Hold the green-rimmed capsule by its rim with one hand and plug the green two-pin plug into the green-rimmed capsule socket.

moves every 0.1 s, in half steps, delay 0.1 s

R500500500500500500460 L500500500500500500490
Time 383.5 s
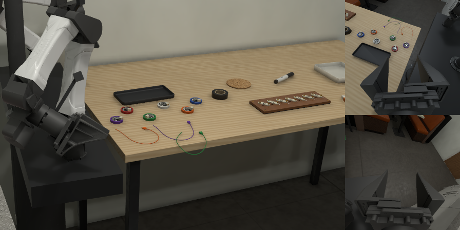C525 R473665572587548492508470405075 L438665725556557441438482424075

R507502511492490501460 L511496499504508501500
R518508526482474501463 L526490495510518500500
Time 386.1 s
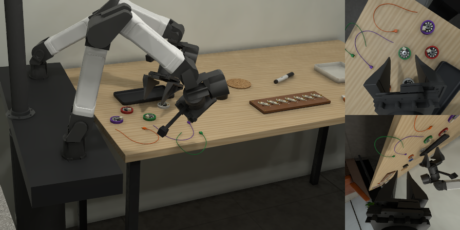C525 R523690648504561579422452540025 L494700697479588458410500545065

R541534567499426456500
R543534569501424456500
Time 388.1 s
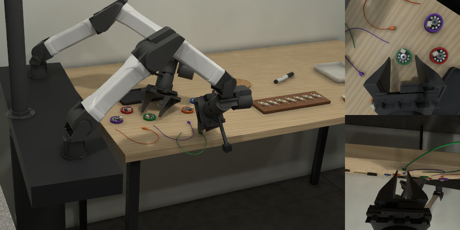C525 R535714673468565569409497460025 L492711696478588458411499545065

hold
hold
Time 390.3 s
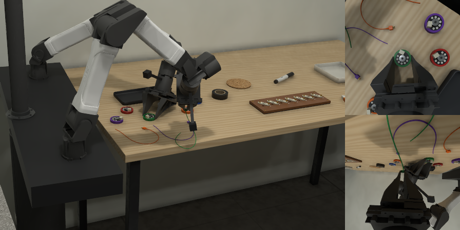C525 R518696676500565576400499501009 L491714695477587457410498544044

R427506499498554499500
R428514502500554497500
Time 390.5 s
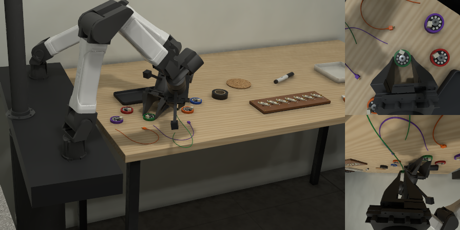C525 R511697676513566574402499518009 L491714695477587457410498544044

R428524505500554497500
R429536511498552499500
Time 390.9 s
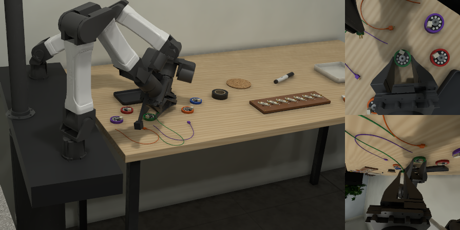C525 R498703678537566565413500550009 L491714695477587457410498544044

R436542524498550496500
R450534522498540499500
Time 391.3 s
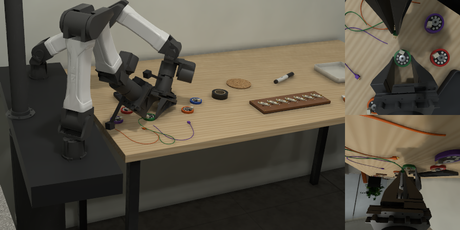C525 R488709682554566552430502571009 L491714695477587457410498544044

hold
R499500504500502500500
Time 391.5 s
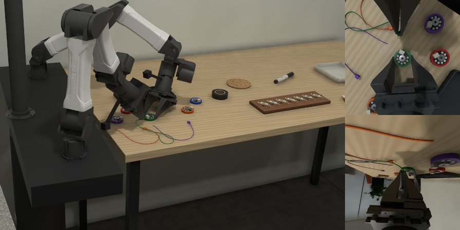C525 R487710683555567550431503572009 L491714695477587457410498544044

R500498503
hold
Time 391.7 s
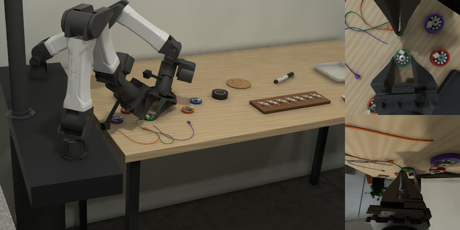C525 R488710683555567550431503573009 L491714695477587457410498544044

R500500503500502500500
R502504514501510498500
R500506526501520496500
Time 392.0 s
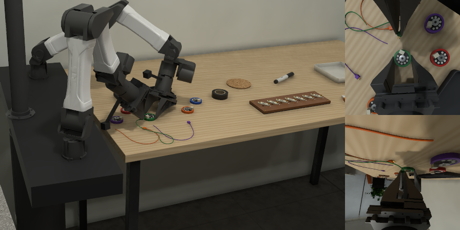C525 R488710683556566550432502573009 L491714695477587457410498544044

R501510528501524496500
R499508524501522496500
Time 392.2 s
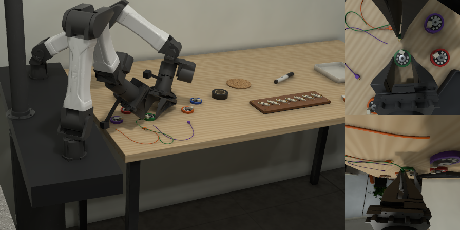C525 R488711686560565546437503578009 L491714695477587457410498544044

R499508517500518497500
R499506514500514497500
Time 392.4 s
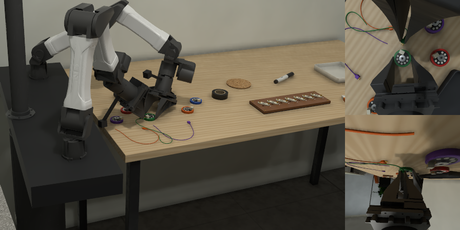C525 R488711688564564542443504582009 L491714695477587457410498544044

R500504510500510497500
R501502508
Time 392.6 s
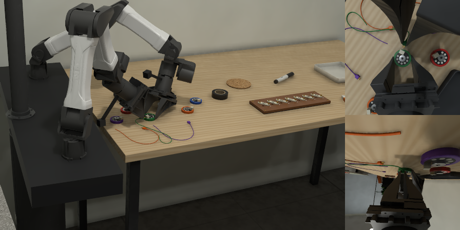C525 R488712689566564539446504584009 L491714695477587457410498544044

hold
R500500503500502500500
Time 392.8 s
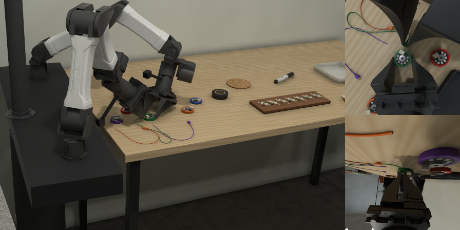C525 R488712689567564538448504585009 L491714695477587457410498544044

hold
hold
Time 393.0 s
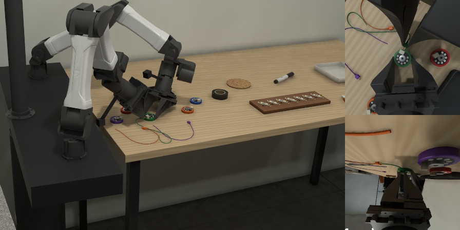C525 R488712689567564538448504585009 L491714695477587457410498544044

R502500504500500497500 L497512500502500501500
R505498506 L496516502504502501500
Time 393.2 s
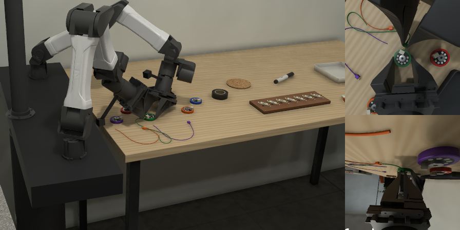C525 R488712689568563538448505585009 L491714695477587457410498544044

R505498506501500496500
R505498506
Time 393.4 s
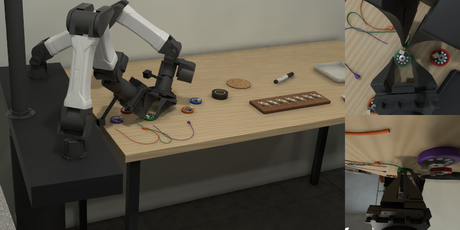C525 R488712690568563538448505585009 L491714695477588458410498544044

R506498505501500496500
R505496506 L493516502
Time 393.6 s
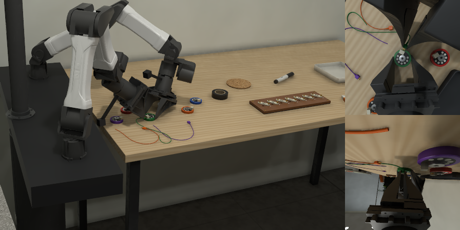C525 R488712690568562538448506585009 L491714695477587457410498544044

R514488508505502496500 L487514497502502504500
R519480515509504495500 L475512493500504510500
R527470521515508491500 L467512487499504514500
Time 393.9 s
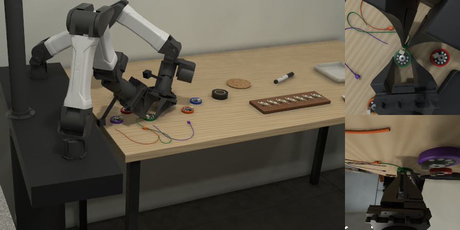C525 R489712690569562538448506585009 L491714695477587457410498544044

R533464526519508489500 L459510484499506517500
R532462527 L458510483499506517500
hold
R532462527
L457510484
hold
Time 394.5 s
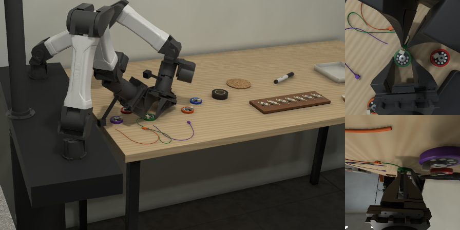C525 R489712690569562538448506585009 L491713695477587457410498544044

hold
R534460528517508491500 L451516485501508521500
R536460528 L446520488503510522500
R542454530519508489500 L443518486502510524500
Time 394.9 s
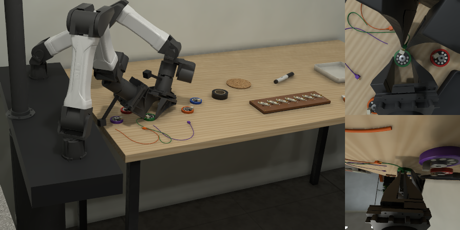C525 R489712690568563537448506585009 L491714695476587457410498544044

R547448534523510487500 L438516482500510526500
R550446536524512486500 L432514480501510528500
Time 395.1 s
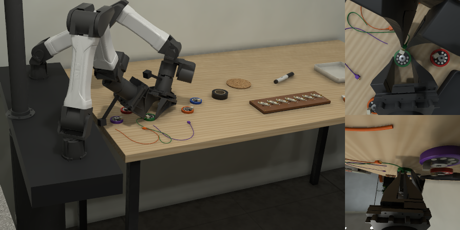C525 R489712690568563538447506585009 L491714694476587457410498545044

R554444542525514484500 L426514475500512530500
R557440547529514482500 L420514473498512532500
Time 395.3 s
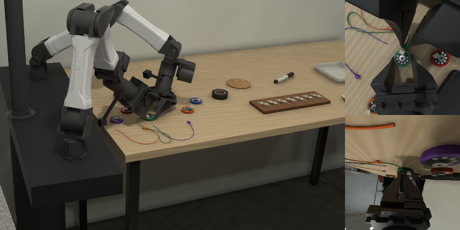C525 R490712690568563538447506585009 L491713694476587457410497544044

R562434551532514482500 L416512471499514534500
R564428555533516480500 L410512469497514536500
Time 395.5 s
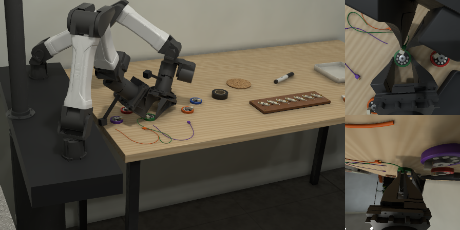C525 R490712690568563537448506585009 L491713694477587457410498544044

R567424557537516478500 L407510466496514538500
R566422556537516478500 L407510466498514539500
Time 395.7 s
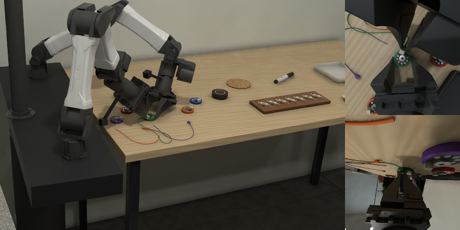C525 R490712690568563537448506585009 L490713694476587457411498545044

hold
L407510466
hold
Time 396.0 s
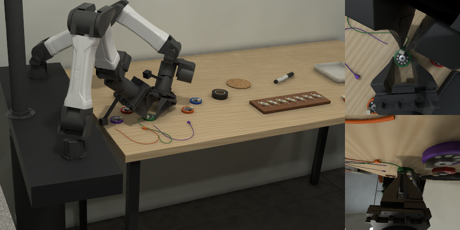C525 R490712690567564537447506585009 L491713694477587457410498544044

R562426553536516480500 L410510469496514538500
R547442544529512485500 L432510477498510529500
R530462533521508489500 L453510489501506518500
R518476522515504494500 L471512498503504512500
R507490513508502499500 L488514506505502506500
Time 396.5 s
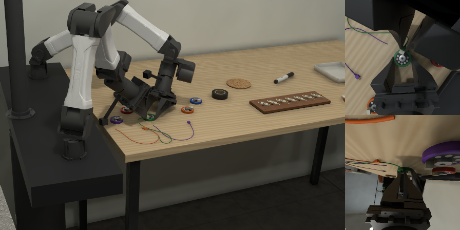C525 R490712690567564537447506585009 L491714695477587457410498544044

R498502503503500502500 L501514511507500501500
R488512496496498505500 L514514518506498495500
R486518489495496506500 L521514522508498493500
R485522483492496507500 L523514520509498492500
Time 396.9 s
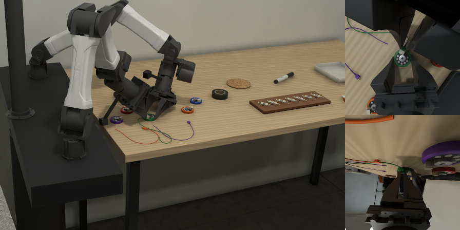C525 R490712690567564538447506584009 L492714695478588457410498543044

hold
R483522482
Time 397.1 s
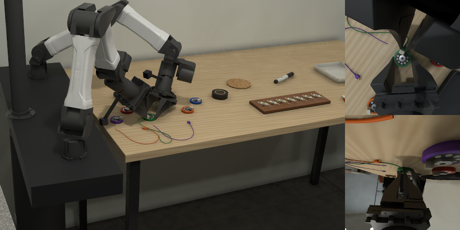C525 R490712690567564538447505585009 L492714695478588458410498543044

L521514519
hold
R487520485 L519512517506498492500
R498508493498500503500 L506504505502500497500
R508494503504504501515 L494496495500502500521
R506492505506504499500 L493496492499502502500
R505492506 L495496496
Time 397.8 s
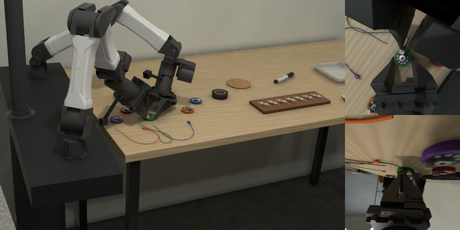C525 R490712690567563538448505585023 L491713695477587457410497544063

L500496497498502499500
R506490502 L498494499
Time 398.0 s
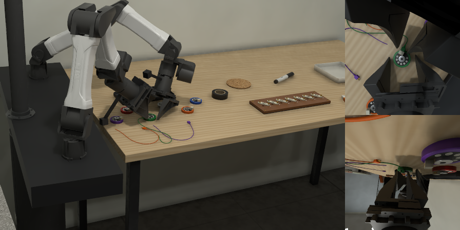C525 R490712691567563538448504585024 L491713695476587457410497544065

R504484495500500500500 L498484506501502498500
R500474487499498502500 L496470515501500498500
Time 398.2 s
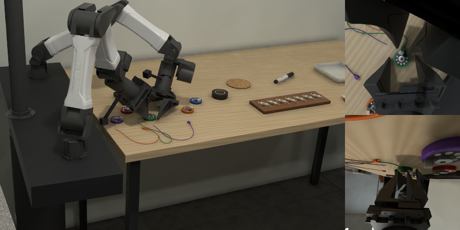C525 R491711690568563538448504585024 L491713695477587457410497544065

R498458473 L489452527
R498444460 L482438537
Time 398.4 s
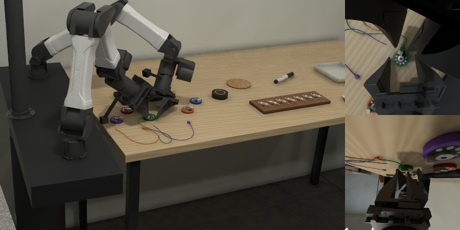C525 R491709689567564538448504585024 L490710696477587458410497544065

R497440452 L475434546
R496444449 L472436546
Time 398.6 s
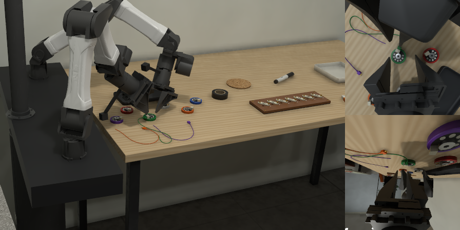C525 R491703685567563538448504585024 L488705700477587457410498544065

R497452452 L473444545
R499460456497500500500 L476454537
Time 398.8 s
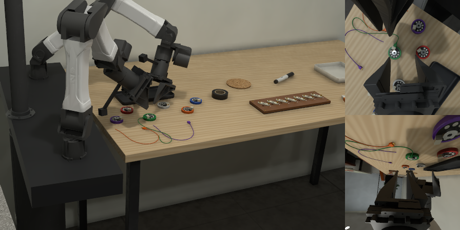C525 R490697681567563539448504585024 L486699704477588457410498544065

R499474472 L484470523
hold
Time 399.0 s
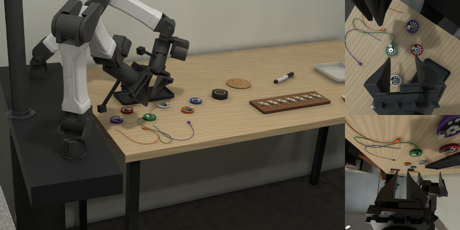C525 R490694678567563538448504585024 L484696708477588457410498544065

R498500493
hold
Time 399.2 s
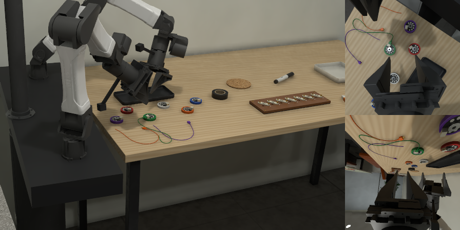C525 R490693677567563538448504585024 L484695708477587457410498544065

hold
hold
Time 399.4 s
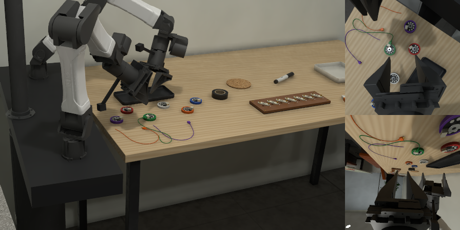C525 R490693677567563538448504585024 L484695708477587457410498544065

hold
hold
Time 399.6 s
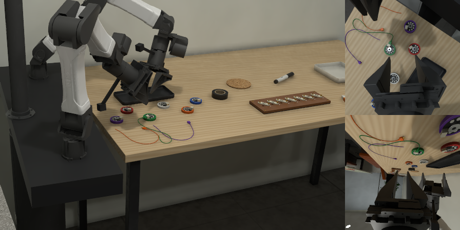C525 R490693677567564538448504585024 L484695708477587457410498544065

hold
hold
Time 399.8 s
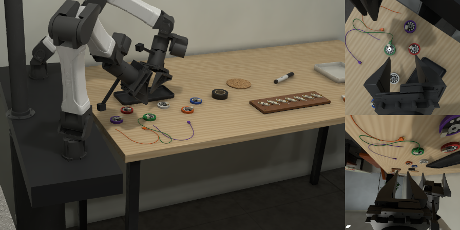C525 R490693677567564538448504585024 L484695708477587457410498544065

hold
hold
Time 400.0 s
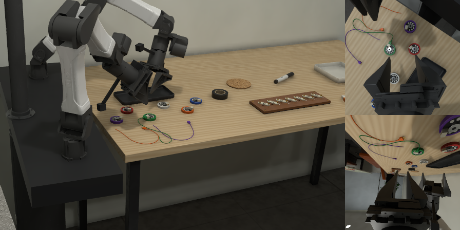C525 R490693677567564538448504585024 L484695708477587457410498544065

done
